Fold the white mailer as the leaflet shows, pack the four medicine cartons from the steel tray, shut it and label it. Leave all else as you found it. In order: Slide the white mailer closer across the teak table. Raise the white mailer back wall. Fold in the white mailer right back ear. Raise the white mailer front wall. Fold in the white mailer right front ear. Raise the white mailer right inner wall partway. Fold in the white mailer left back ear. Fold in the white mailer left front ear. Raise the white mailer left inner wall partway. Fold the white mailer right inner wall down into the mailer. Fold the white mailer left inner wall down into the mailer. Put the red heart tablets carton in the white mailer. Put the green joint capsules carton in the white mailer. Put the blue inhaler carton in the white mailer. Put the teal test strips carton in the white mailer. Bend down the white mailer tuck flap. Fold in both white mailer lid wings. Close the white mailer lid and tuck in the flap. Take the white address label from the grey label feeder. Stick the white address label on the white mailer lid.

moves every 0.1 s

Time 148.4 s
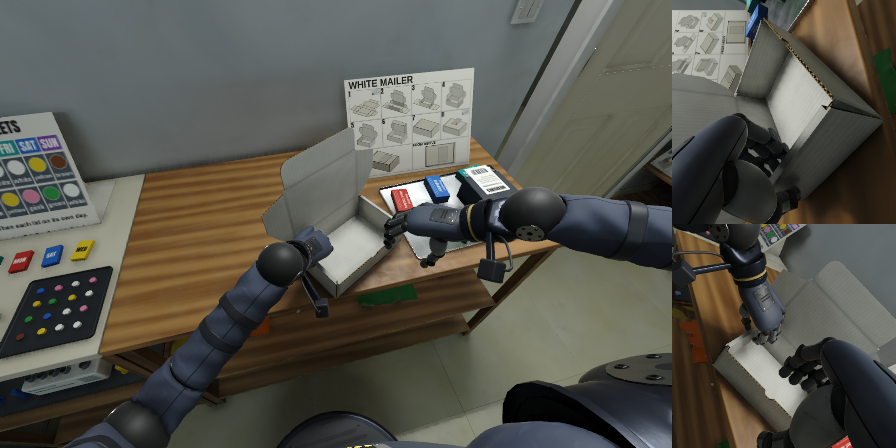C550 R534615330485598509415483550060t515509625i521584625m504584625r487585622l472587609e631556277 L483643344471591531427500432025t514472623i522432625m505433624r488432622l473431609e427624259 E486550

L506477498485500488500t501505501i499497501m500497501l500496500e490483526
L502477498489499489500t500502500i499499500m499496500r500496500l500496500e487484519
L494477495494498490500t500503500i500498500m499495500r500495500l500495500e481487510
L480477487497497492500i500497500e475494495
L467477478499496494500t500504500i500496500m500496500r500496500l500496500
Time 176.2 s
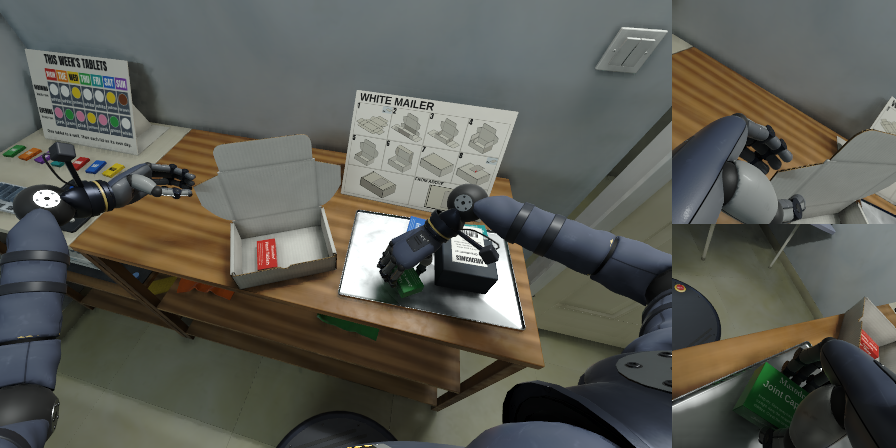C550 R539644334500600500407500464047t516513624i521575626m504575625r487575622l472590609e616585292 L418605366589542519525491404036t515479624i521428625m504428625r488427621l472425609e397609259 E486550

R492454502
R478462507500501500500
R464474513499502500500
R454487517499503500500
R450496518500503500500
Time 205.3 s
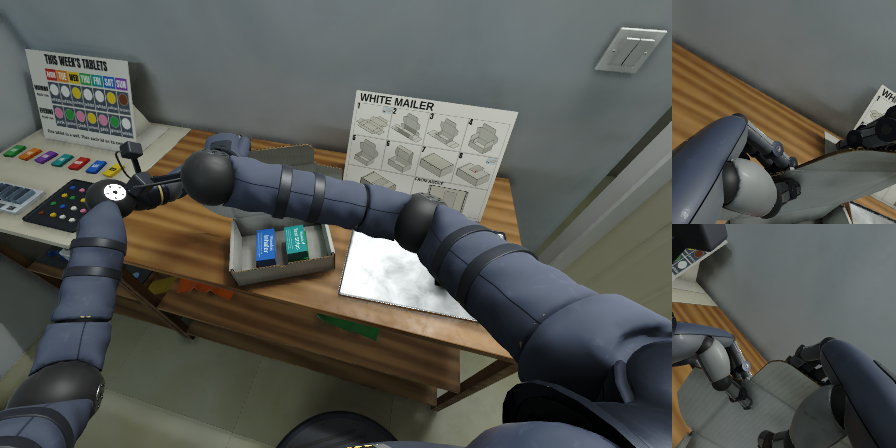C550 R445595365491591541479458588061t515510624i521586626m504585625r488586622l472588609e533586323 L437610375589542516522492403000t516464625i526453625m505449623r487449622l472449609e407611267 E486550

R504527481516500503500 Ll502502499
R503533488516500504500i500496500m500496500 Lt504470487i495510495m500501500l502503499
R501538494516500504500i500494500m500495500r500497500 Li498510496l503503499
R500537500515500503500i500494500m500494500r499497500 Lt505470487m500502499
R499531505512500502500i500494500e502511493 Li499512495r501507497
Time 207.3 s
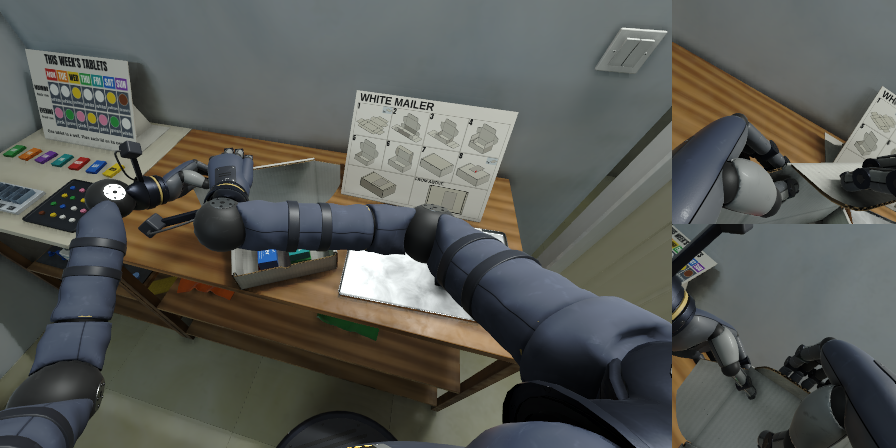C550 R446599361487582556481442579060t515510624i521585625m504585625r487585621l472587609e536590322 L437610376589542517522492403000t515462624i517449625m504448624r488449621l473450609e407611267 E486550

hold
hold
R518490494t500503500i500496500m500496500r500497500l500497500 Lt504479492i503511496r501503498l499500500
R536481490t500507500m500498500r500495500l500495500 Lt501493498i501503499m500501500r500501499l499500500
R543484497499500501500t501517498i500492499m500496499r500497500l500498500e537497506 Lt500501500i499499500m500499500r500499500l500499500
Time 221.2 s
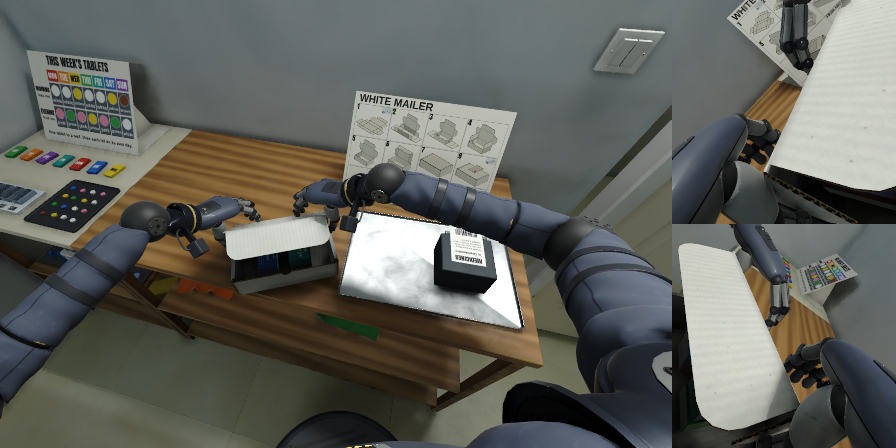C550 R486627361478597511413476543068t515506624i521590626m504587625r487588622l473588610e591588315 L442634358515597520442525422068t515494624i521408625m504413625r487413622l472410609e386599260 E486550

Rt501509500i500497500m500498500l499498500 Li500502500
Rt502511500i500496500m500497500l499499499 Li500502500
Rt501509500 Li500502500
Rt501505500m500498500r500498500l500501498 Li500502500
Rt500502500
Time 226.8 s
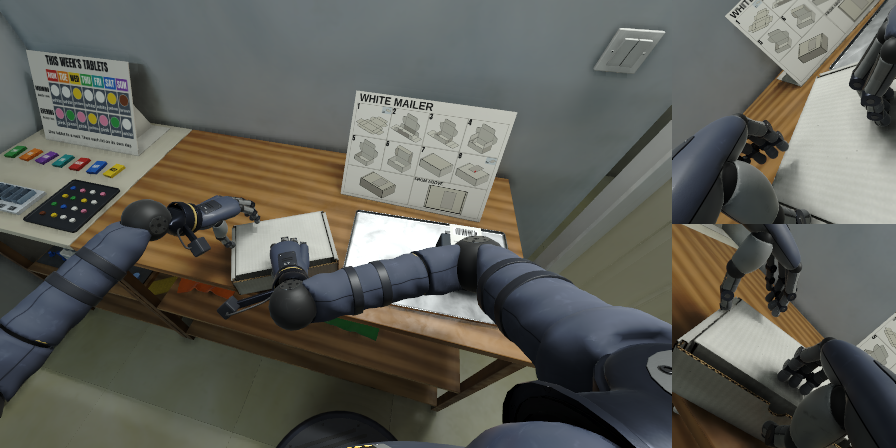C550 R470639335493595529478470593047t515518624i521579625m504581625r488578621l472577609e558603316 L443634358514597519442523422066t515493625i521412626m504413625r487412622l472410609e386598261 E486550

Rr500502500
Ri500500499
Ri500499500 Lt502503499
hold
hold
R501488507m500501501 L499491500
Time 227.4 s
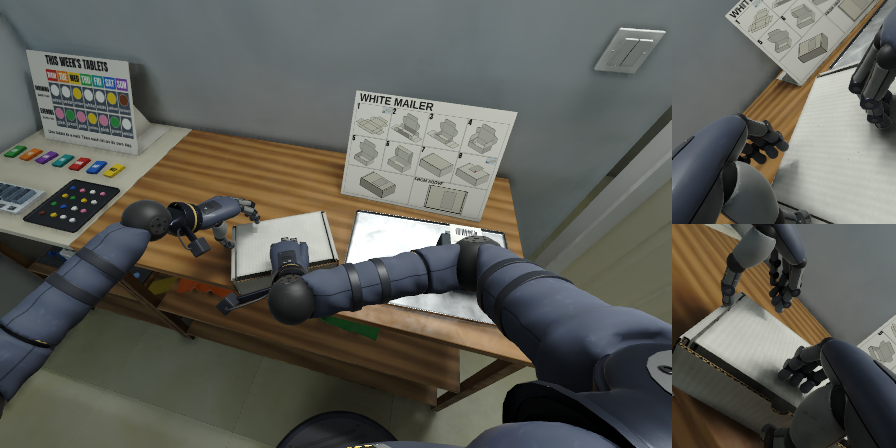C550 R470640335494596527478473594050t515516624i521580625m504582625r488580621l472579609e558603316 L443634358514597518442523422066t515494624i521412626m504413625r487412622l472410609e387598260 E486550

R503477511 L499471499500501500500t501498501i500503500m500503500r500503500l500503500
R509475509500499500500t500498500m500498500l500504500 L500457498500504501500t500493501i500501500m500501500
R516479504500497500500t500501500i500497500m500496500r500497500l500501500 L503458493499508503500t499484500i500505500m500503500r500505500l500504500
R524483502500495500500t500503500i500499500m500499500e529485505 L505461489497512505500t499495500m500505500r500505500l500504500
R529486503499494500500t500511499i500495500m500499500r500495500l500496500 L506465487496515506500t499497500i500508500m500509500r500508500l500505500
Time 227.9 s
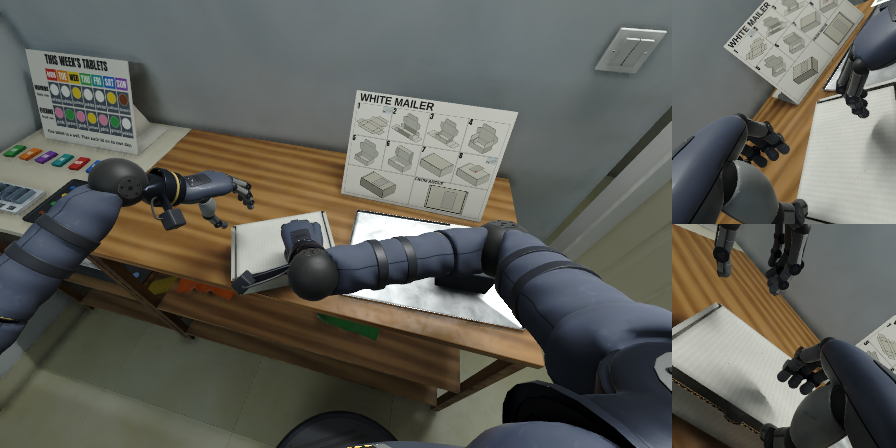C550 R479628339492596526473473592047t515517624i521578625m504580625r488578621l472580609e567596319 L444613354511599514430517431052t515484624i521417626m504417625r487418622l473416609e384590264 E486550

R531488504499493499500t500504500m500495500 L506470487495517507500t499498500m500510500r500505500l500504500
R531490504499492499500t500503500i500495500m500495500r500495500l500495500 L506474487495517507500t500492500i500508500r500508500l500508500
R531491504499492500500t500500501i500496500m500495500 L506477487495517507500t500498500i500502500m499500500
R531492503499492500500t500503500i500495500m500495500r500495500l501495500e543479490 L506480486495517507500t501491499i500507499m500502500r500507500l500507500
R531493503499493500500t500503500i500496500m500495500e542477488 L507482486495517508500t500498500i500504500m500503500r500503500l500502500
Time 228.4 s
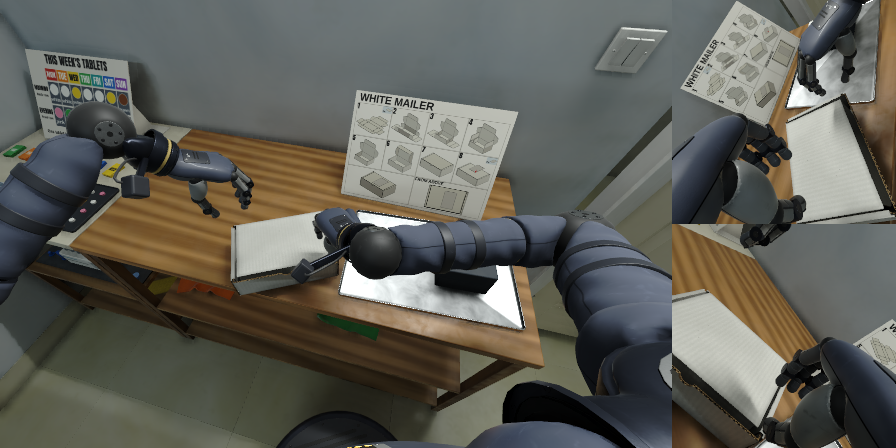C550 R496622341490597523459475588033t515523624i521571625m504572625r488571621l472573609e590587316 L447600346500600503410501457037t515478624i521427625m504425625r487428622l473426609e385580273 E486550

R531494503499493500500t500504500i500495500m500495500r500495500l500495500 L507484486495517507500t500490500i500512500m500512500r500509500l500508500
R529495502499493500500t500503500m500495500 L506487487495515506500t500490500i500512500m500512500r500511500l500512500
R525497501499494500500t500503500m500499500 L505491488496513506500t500490500i500509500m500512500r500506500
R514498501500496500500t501513497i500493498m500496499 L502495493498508504500t500496500i500506500m500505500r500505500
Rt500502500i500498500m500499500 Lt500497500m500503500
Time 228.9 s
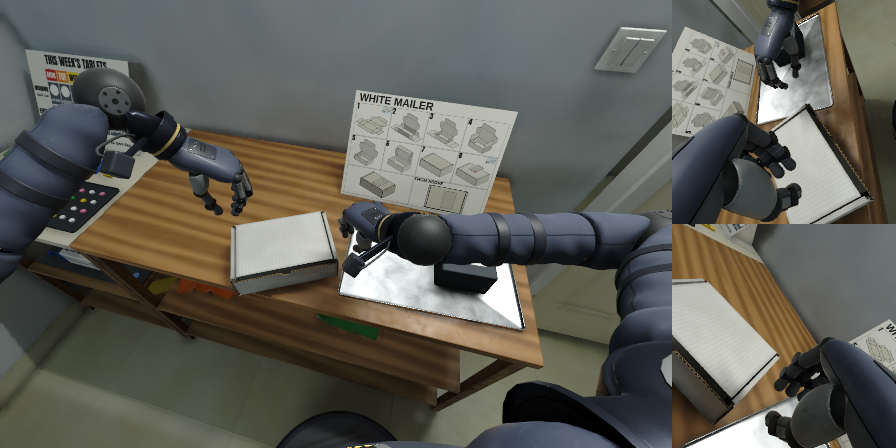C550 R508620341487597521450475583018t516532623i521564625m504567625r488567621l472569609e607577307 L449595340490599498403489478013t515467624i521440626m504439625r487438622l473438609e388574280 E486550

R499500500t500509498i500495499m500496499 Lt500494498i500505498m500502499
R499501500t499494501i500503501m500500501 Lt500499500i500501500m500501500
hold
Li500498501
R501500499
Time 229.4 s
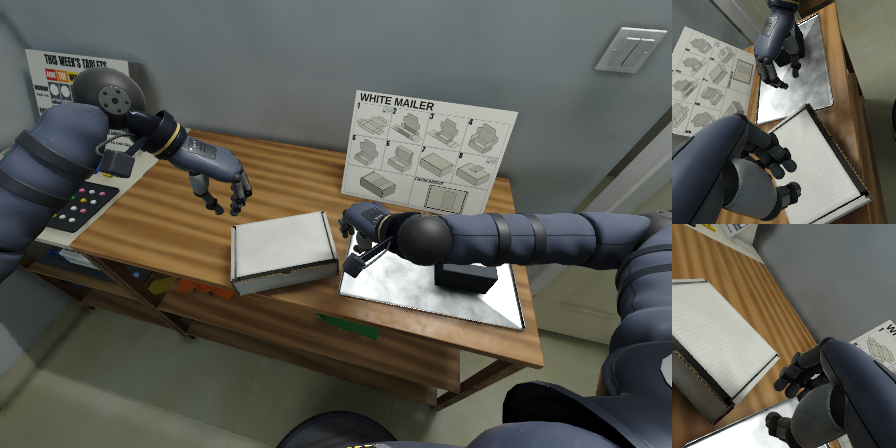C550 R508621341487597521451475583023t515528624i521566625m504566626r488567621l472569609e608577307 L449595340490599498403490478010t515466624i521441626m504440625r487440622l473438609e388574280 E486550

R501500498
hold
R500500500
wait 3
R499500501
R499501504500499501500
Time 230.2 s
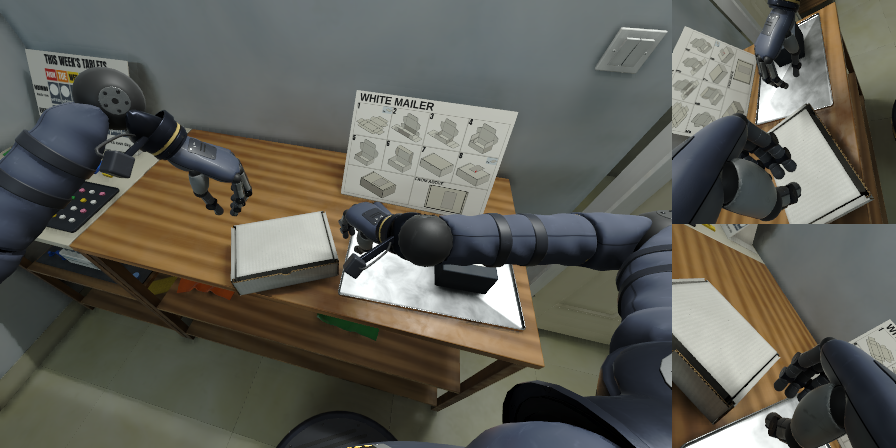C550 R508621341487597521451476583023t515527624i521566625m504566626r488567621l472569609e608577307 L449595340490599498403490478010t515466624i521441626m504440625r487440622l473438609e388574279 E486550

R498503507500499502500
R498504510500499503500
R497504513500498504500
R498505516500498505500e502496499
R498505518501497506500
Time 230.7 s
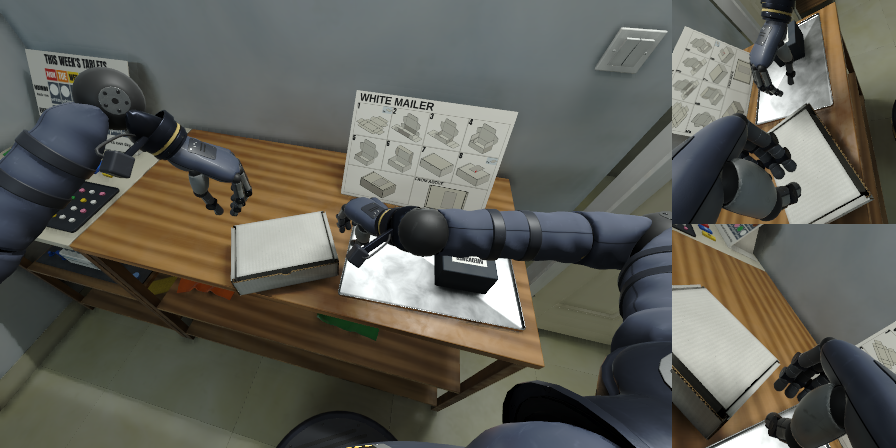C550 R506623347481596520450473582023t515527624i521566625m504566626r488567621l472569609e609577306 L449595340490599498403490478010t515466624i521441626m504440625r487440622l473438609e388574279 E486550

R499505521501497506500
R501505523501497507500
R503505525502496508500
R505506527503496508500e505497497
R508505528503496508500
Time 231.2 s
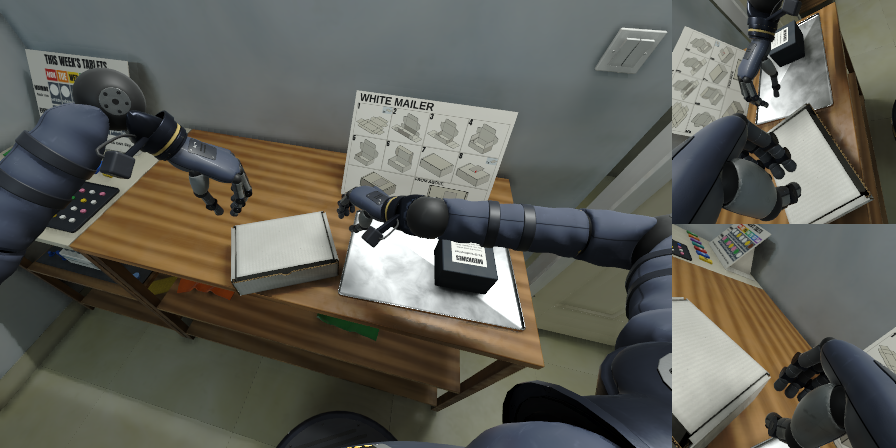C550 R506626361467592521448463577023t515527624i521566625m504566626r488567621l472569609e610576305 L449595340490599498403490478010t515466624i521441626m504440625r487440622l473438609e388574279 E486550

R511503528503495509500
R515502528504495509500
R519501527505494509500
R523500525505494509500
R528499523505494509500
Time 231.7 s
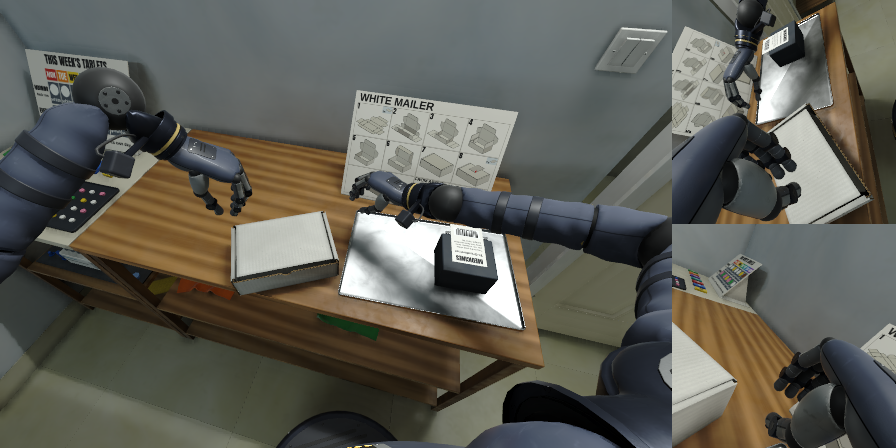C550 R513626375451584523448451569023t515527624i521566625m504566626r488567621l472569609e613575303 L449595340490599498403490478010t515466624i521441626m504440625r487440622l473438609e388574279 E486550

R531498521506493509500
R534496518507493509500
R538494514507493508500
R541493510507493507500
R543492506507492507500
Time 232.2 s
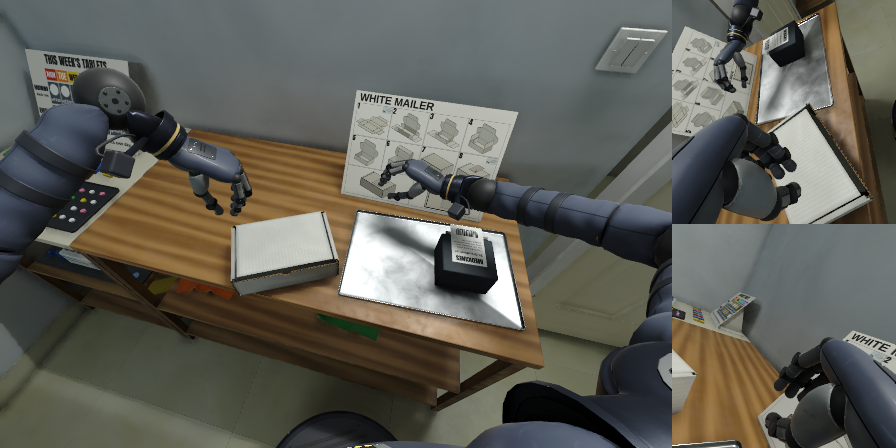C550 R534624385434571525449433554023t515527624i521566625m504566626r488567621l472569609e615573300 L449595340490599498403490478010t515466624i521441626m504440625r487440622l473438609e388574279 E486550

R544491501508492507500
R545490497508492506500
R546489493507491505500
R545488490506491505500
R544488487506492504500
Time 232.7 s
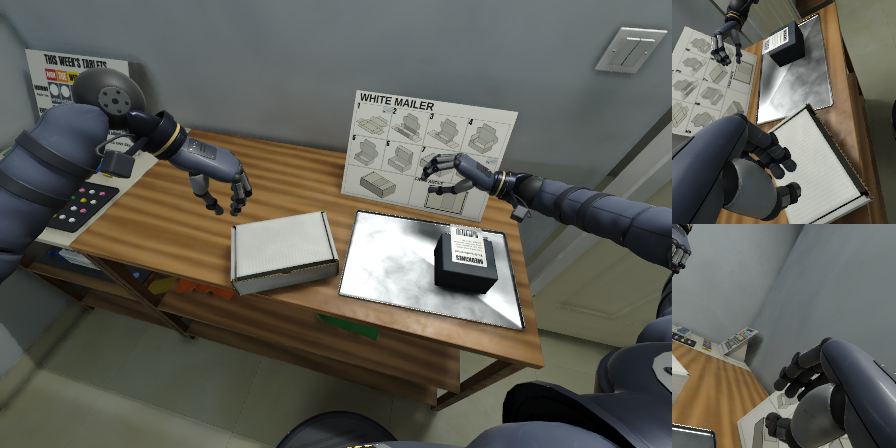C550 R559617383423560523449421536023t515527624i521566625m504566626r488567621l472569609e618573298 L449595340490599498403490478010t515466624i521441626m504440625r487440622l473438609e388574279 E486550

R542488484506492503500
R540489482506492503500
R537489481506492503500
R535489480505492503500
R532489480504493502500
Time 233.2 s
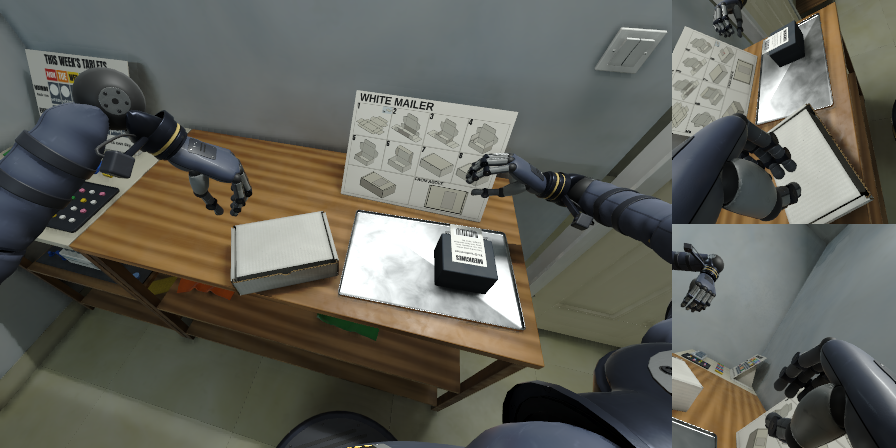C550 R581611373417553518450415519023t515527624i521566625m504566626r488567621l472569609e619572296 L449595340490599498403490478010t515466624i521441626m504440625r487440622l473438609e388574279 E486550

R528490481503494501500
R524491482503494501500
R520493484503495501500
R516494486502496501500
R513495489501496501500
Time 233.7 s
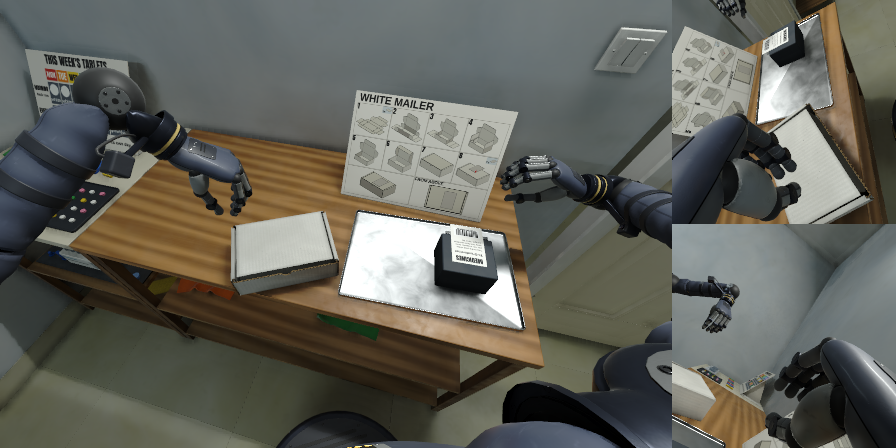C550 R594606364415550514450414509023t515527624i521566625m504566626r488567621l472569609e621571294 L449595340490599498403490478010t515466624i521441626m504440625r487440622l473438609e388574279 E486550

R510496492501497500500
R505497496
R502498498
hold
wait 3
R499500500
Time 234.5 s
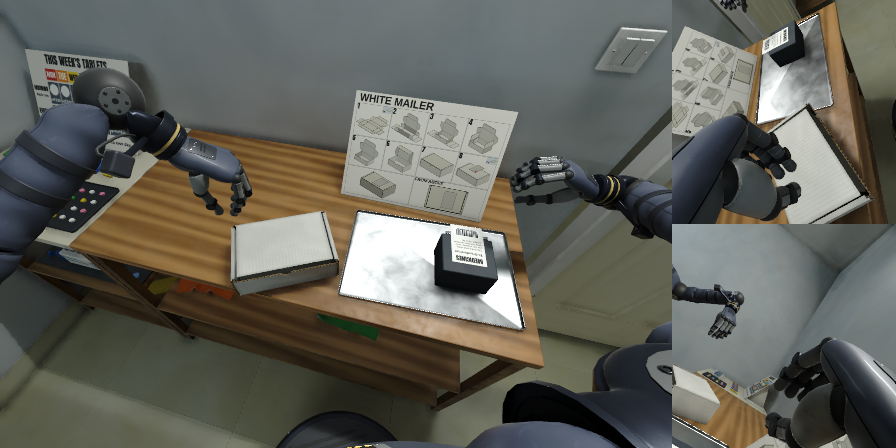C550 R597605361414550512450414507023t515527624i521566625m504566626r488567621l472569609e621571294 L449595340490599498403490478010t515466624i521441626m504440625r487440622l473438609e388574279 E486550

R498499500
R499499500e500495501
hold
hold
hold
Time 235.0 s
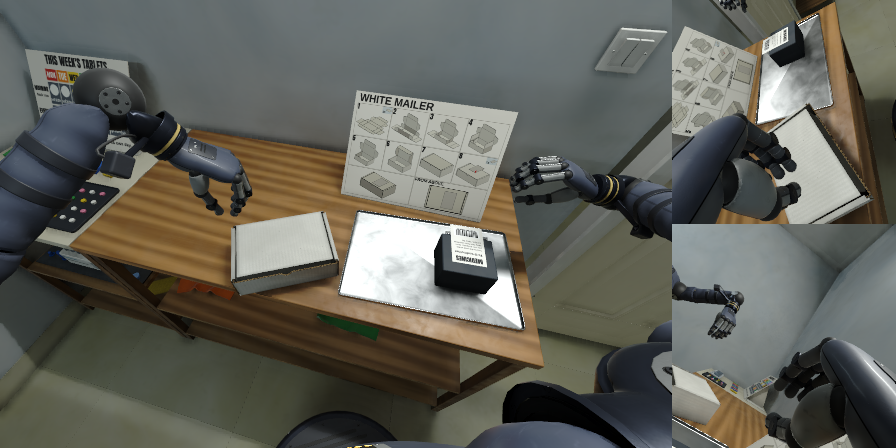C550 R597605361414550512450414507023t515527624i521566625m504566626r488567621l472569609e621570294 L449595340490599498403490478010t515466624i521441626m504440625r487440622l473438609e388574279 E486550

R500501500 L500501499
R500505500e500506500 L500505499e499503500
R500512500e500513500 L500512500e499510501
R500518500e500519500 L500518501e500518501
R500523500e498523501 L500524501e501522500
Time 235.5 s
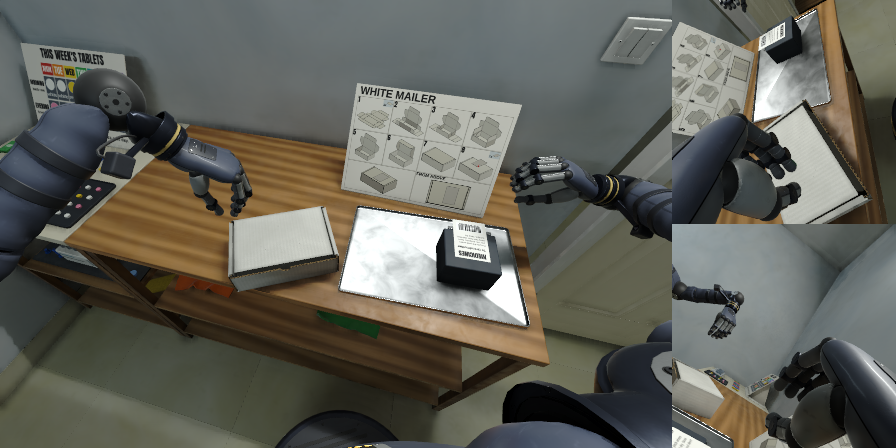C550 R597605361414550512450414507023t515527624i521566625m504566626r488567621l472569609e621569295 L449595340490599498403490478010t515466624i521441626m504440625r487440622l473438609e388572279 E486550

R499524500e497522503 L500524500e500521499
R499520500e499519502 L500519499e500518500
R500517500e500518500 L500518499e500518501
R500518500e500519500 L500518500e500518501
R500519500e500519500 L500519500e500518501
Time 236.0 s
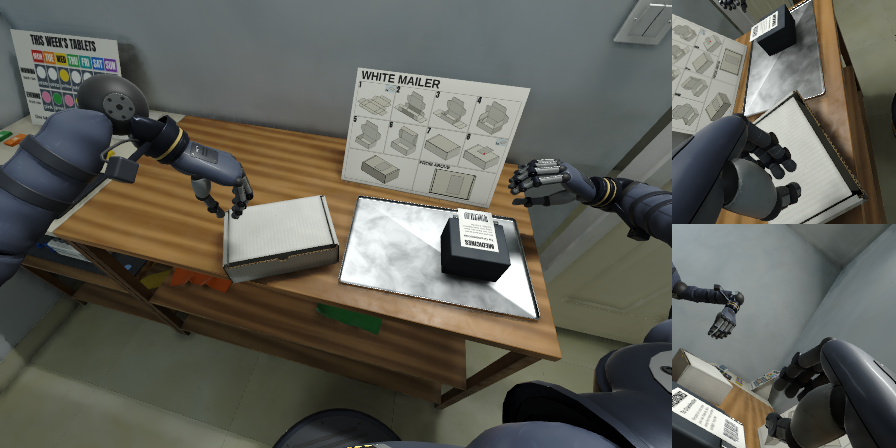C550 R597607361414550512450414507023t515527624i521566625m504566626r488567621l472569609e620570295 L449597340490599498403490478010t515466624i521441626m504440625r487440622l473438609e388573279 E486550

R500518500e500519500 L500518500e500519501
R500518500e500519500 L500518500e500519500
R500518499e500518500 L500518499e500518501
R500518499e500518500 L500518499e500518500
R500515500e501516500 L500516500e500517501
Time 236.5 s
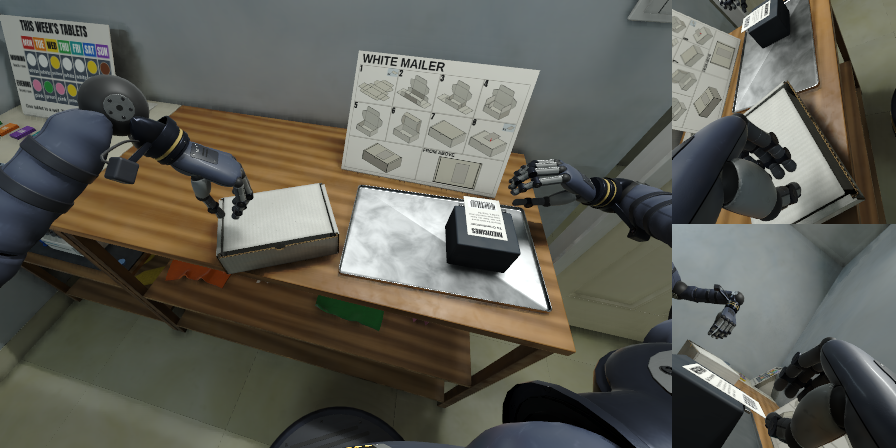C550 R597607361414550512450414507023t515527624i521566625m504566626r488567621l472569609e620571295 L449597340490599498403490478010t515466624i521441626m504440625r487440622l473438609e388573279 E486550

R500510500e503513498 L500511500e500514502
R500504500e503506498
hold
hold
hold
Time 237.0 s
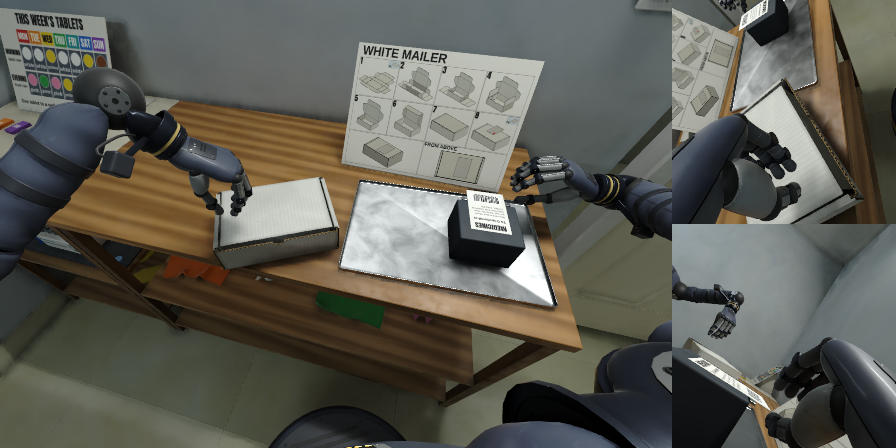C550 R597605361414550512450414507023t515527624i521566625m504566626r488567621l472569609e621570294 L449595340490599498403490478010t515466624i521441626m504440625r487440622l473438609e388573279 E486550

hold
R491506500
R483510500501500501500
R482509500
R483505501
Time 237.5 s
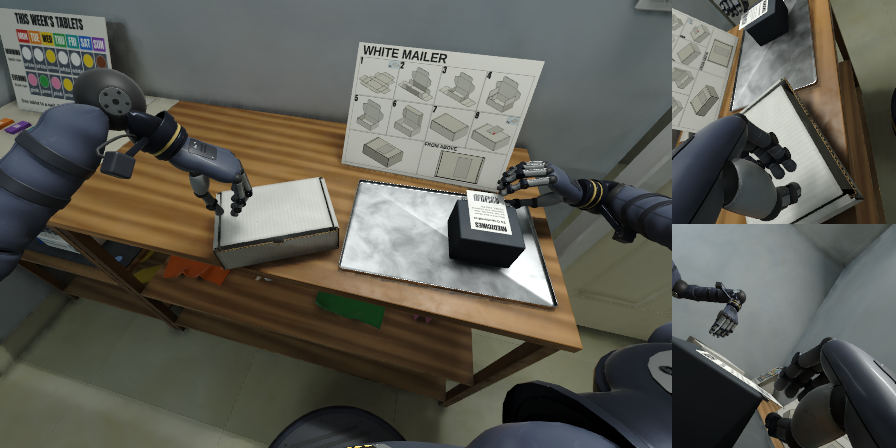C550 R590608361414549512451413506023t515527624i521566625m504566626r488567621l472569609e621571294 L449595340490599498403490478010t515466624i521441626m504440625r487440622l473438609e388573279 E486550

R486502500
R490501500
R495501500
hold
hold
Rt500503501i500496500m500495500r500496500l500495500
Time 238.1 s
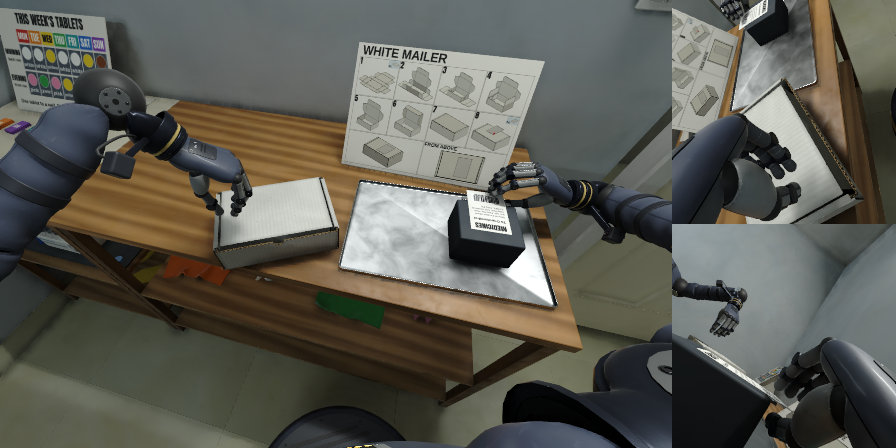C550 R587609362414549512451413506023t515527624i521566625m504566626r488567621l472569609e622570293 L449595340490599498403490478010t515466624i521441626m504440625r487440622l473438609e388573279 E486550

Rt500504501i500495500m500494500
Rt500504500i500495500m500494499r500495500l501494500
Rt500506500i500495500m500494500r500495500l501494500
Rt500506500i500495500m500494500r500495500l500494500
Ri500495500m500495500r500495500l500495500
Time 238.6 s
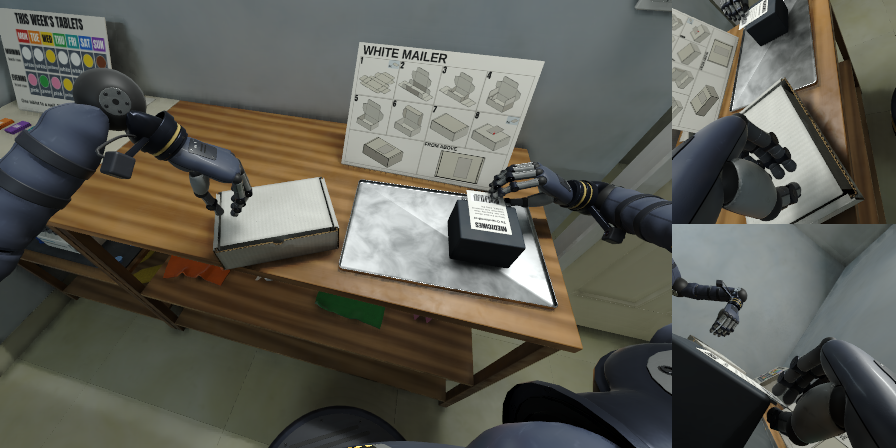C550 R587609362414549512451413506009t515534625i521558626m504557626r488560622l473560609e622570293 L449595340490599498403490478010t515466624i521441626m504440625r487440622l473438609e388573279 E486550

Rt500505500i500494500m500494500r500495500l500495500
Rt500506500i500494500m500499500r500495500l500494500
Ri500499499r500495500
Rt500502499i500497499m500497499r500493500l500495500
Rt501506497i500493497m500494497r500493500l500495500
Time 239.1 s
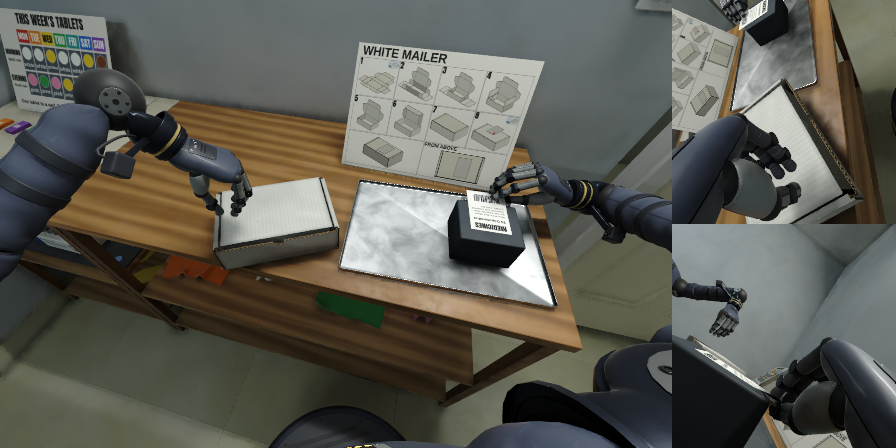C550 R587609362414549512451413506000t515540625i521555626m504555626r488552622l472553609e622570293 L449595340490599498403490478010t515466624i521441626m504440625r487440622l473438609e388573279 E486550

Rt501512495i499489496m501492497
Rt502515494i499488496
R500501500m501493497
R500497499
R500492498t501512495i499488495
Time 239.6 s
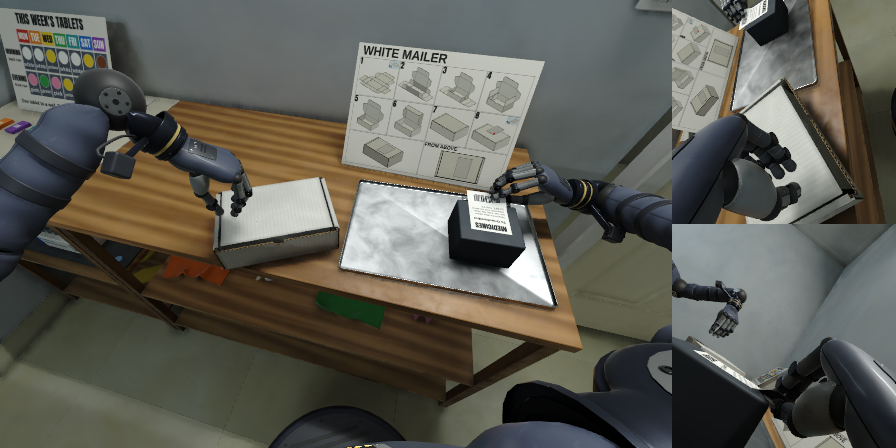C550 R586608362414549512451413506000t515542623i521554626m504553626r488547622l472549609e622569292 L449595340490599498403490478010t515466624i521441626m504440625r487440622l473438609e388573279 E486550

R500488497i499489495
R500485496i499490496
R500483494t502513495
R500481494
R499480493
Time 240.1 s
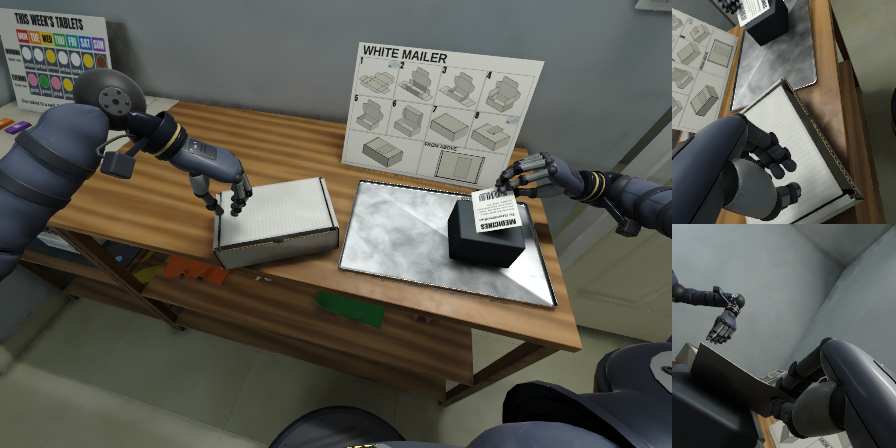C550 R586600359414550512451413506000t515542623i521553626m504553626r488547622l472549609e626564288 L449595340490599498403490478010t515466624i521441626m504440625r487440622l473438609e388573279 E486550

R498479492
R498478491
R498480491
R499487494
hold
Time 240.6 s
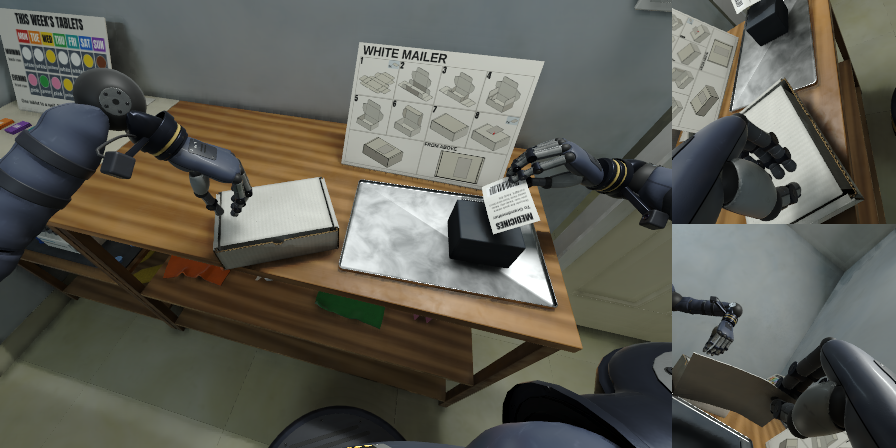C550 R585590355414550512451413506000t515542623i521553626m504553626r488547622l472549609e630558281 L449595340490599498403490478010t515466624i521441626m504440625r487440622l473438609e388573279 E486550

R500500500
hold
R497500500500499500500
R484498501500498500500
R468496504500497500500
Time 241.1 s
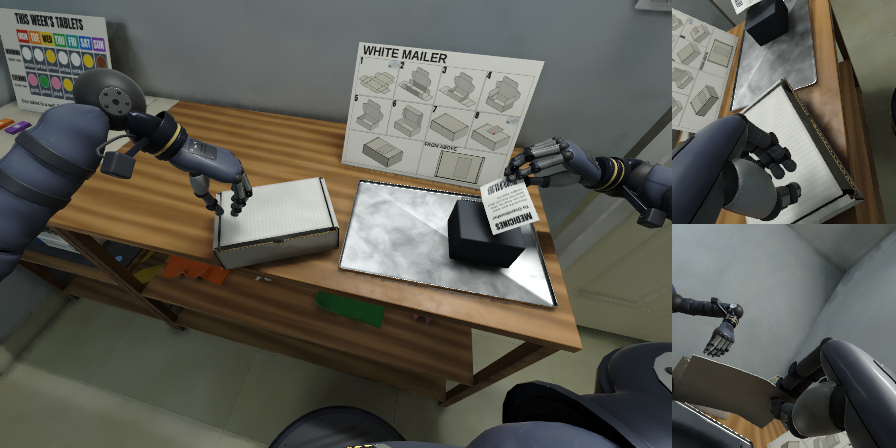C550 R582589355414549511451413506000t515542623i521553626m504553626r488547622l472549609e629558281 L449595340490599498403490478010t515466624i521441626m504440625r487440622l473438609e388573279 E486550

R457496505500496499500
R452496505500495499500
R450497505500495500500
R450498506500495500500
R451499506500495500500
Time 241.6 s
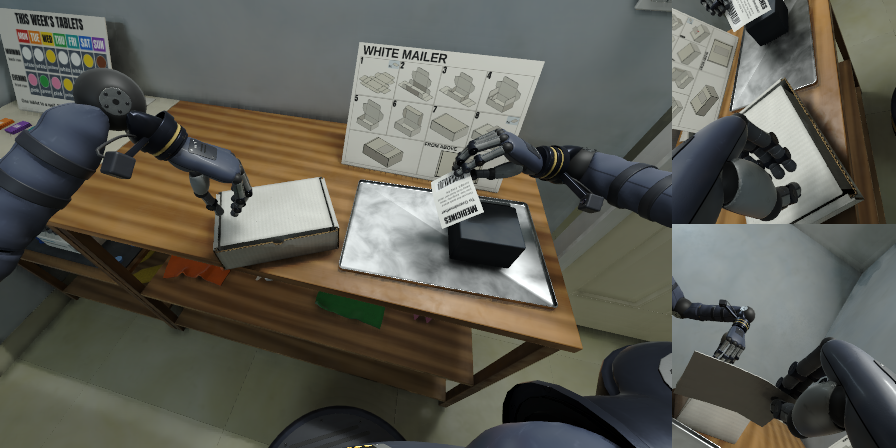C550 R556588358414550503450414501000t515542623i521553626m504553626r488547622l472549609e626562288 L449595340490599498403490478010t515466624i521441626m504440625r487440622l473438609e388573279 E486550

R451499506500495500500e487507522
R451499505500495499500
R451499505500496499500
R451500505500496500500t501512496
R451500506501495500500
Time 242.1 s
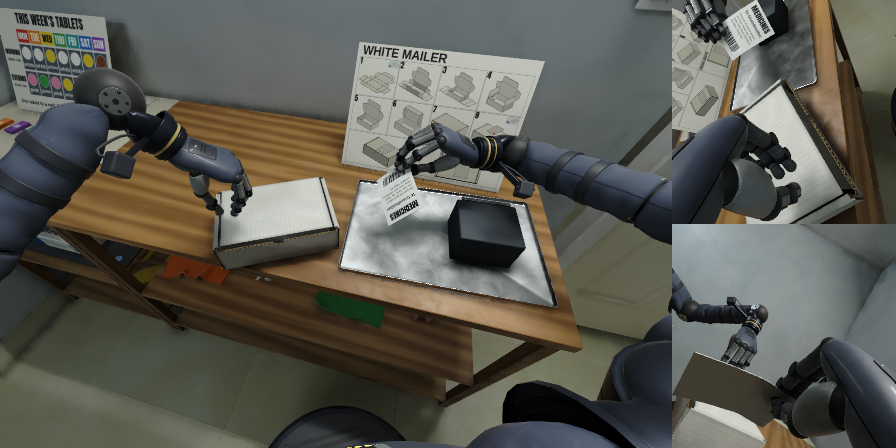C550 R529588360414551494449414497000t515542623i521552626m504552626r488547622l472549609e617567300 L449595340490599498403490478010t515466624i521441626m504440625r487440622l473438609e388573279 E486550

R451500506501495500500
R451500506500495499500
R451500505500495499500
R451500505500496500500
R452500505500496500500
